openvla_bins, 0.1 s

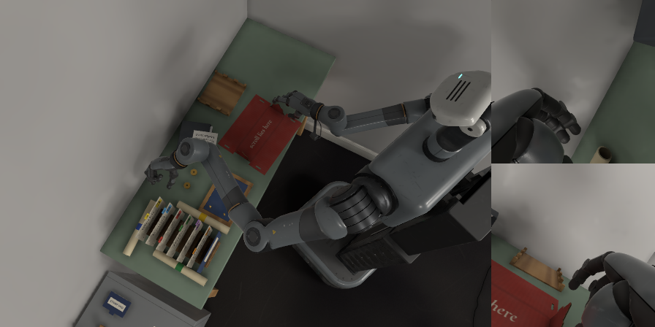R 144 -215 1542, -48 0 88, -66 -67 -36, 46, tips 17 4 121, 27 88 123, 6 44 75, -13 40 67. L -292 65 1411, -20 80 57, 92 35 -17, 39, tips 17 -19 124, 26 -75 125, 6 -75 124, -13 -40 67. Base. Camera 2267, -1 -30 -95

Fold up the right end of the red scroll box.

129 127 124 121 139 127 120 127 129 128 128 128 128 128 128 128 128 128 128 128 128 128 128 128 128 104 128 128 128 128 128 128 128 128 128 128 128 128 128 128 128
